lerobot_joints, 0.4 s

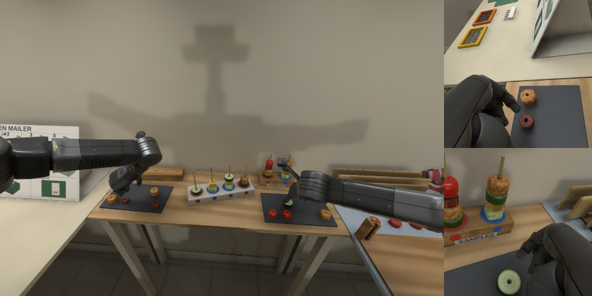R joints 91 40 -105 103 -136 71 -59, 561 -167 59, 21 27 -94, 78 -62 0, 38, tips 15 11 125, 15 82 126, 6 44 74, -10 40 66, -22 39 59. L joints 110 49 -126 94 73 -99 169, 483 433 90, 29 17 -94, 51 -86 0, 30, tips 15 -16 124, 15 -78 125, 6 -44 74, -10 -40 66, -22 -39 60. Torso joints 335. Base. Camera 89 15 548, 83 14 -54, 16 -99 0
{"right_j1.pos": 91.3, "right_j2.pos": 40.0, "right_j3.pos": -104.8, "right_j4.pos": 103.2, "right_j5.pos": -136.2, "right_j6.pos": 71.3, "right_j7.pos": -58.5, "right_grip.pos": 39, "right_thumb_x.pos": 15.3, "right_thumb_y.pos": 10.5, "right_thumb_z.pos": 124.6, "right_index_x.pos": 14.9, "right_index_y.pos": 82.3, "right_index_z.pos": 125.7, "right_middle_x.pos": 5.8, "right_middle_y.pos": 43.9, "right_middle_z.pos": 74.0, "right_ring_x.pos": -10.0, "right_ring_y.pos": 40.0, "right_ring_z.pos": 66.2, "right_little_x.pos": -21.7, "right_little_y.pos": 39.4, "right_little_z.pos": 59.1, "left_j1.pos": 109.9, "left_j2.pos": 49.3, "left_j3.pos": -126.2, "left_j4.pos": 93.7, "left_j5.pos": 73.5, "left_j6.pos": -98.6, "left_j7.pos": 169.1, "left_grip.pos": 32, "left_thumb_x.pos": 14.9, "left_thumb_y.pos": -15.6, "left_thumb_z.pos": 124.3, "left_index_x.pos": 15.2, "left_index_y.pos": -78.1, "left_index_z.pos": 125.3, "left_middle_x.pos": 6.5, "left_middle_y.pos": -43.8, "left_middle_z.pos": 74.2, "left_ring_x.pos": -9.9, "left_ring_y.pos": -40.0, "left_ring_z.pos": 65.9, "left_little_x.pos": -21.6, "left_little_y.pos": -38.7, "left_little_z.pos": 59.7, "t1.pos": 335.0, "forward.pos": 0.0, "left.pos": 0.0, "turn_left.pos": 0.0}

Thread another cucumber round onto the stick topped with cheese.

{"right_j1.pos": 91.2, "right_j2.pos": 40.0, "right_j3.pos": -104.8, "right_j4.pos": 103.0, "right_j5.pos": -136.2, "right_j6.pos": 71.2, "right_j7.pos": -58.6, "right_grip.pos": 40, "right_thumb_x.pos": 15.2, "right_thumb_y.pos": 10.6, "right_thumb_z.pos": 124.6, "right_index_x.pos": 14.9, "right_index_y.pos": 82.3, "right_index_z.pos": 125.7, "right_middle_x.pos": 5.8, "right_middle_y.pos": 43.9, "right_middle_z.pos": 74.1, "right_ring_x.pos": -10.0, "right_ring_y.pos": 39.9, "right_ring_z.pos": 66.2, "right_little_x.pos": -20.7, "right_little_y.pos": 39.1, "right_little_z.pos": 58.5, "left_j1.pos": 104.5, "left_j2.pos": 54.7, "left_j3.pos": -123.9, "left_j4.pos": 93.8, "left_j5.pos": 67.3, "left_j6.pos": -96.7, "left_j7.pos": 167.6, "left_grip.pos": 32, "left_thumb_x.pos": 15.0, "left_thumb_y.pos": -15.2, "left_thumb_z.pos": 124.4, "left_index_x.pos": 15.3, "left_index_y.pos": -78.2, "left_index_z.pos": 125.3, "left_middle_x.pos": 5.8, "left_middle_y.pos": -43.9, "left_middle_z.pos": 73.6, "left_ring_x.pos": -9.9, "left_ring_y.pos": -40.0, "left_ring_z.pos": 65.5, "left_little_x.pos": -21.4, "left_little_y.pos": -38.6, "left_little_z.pos": 59.7, "t1.pos": 334.8, "forward.pos": 0.0, "left.pos": -0.1, "turn_left.pos": 0.0}
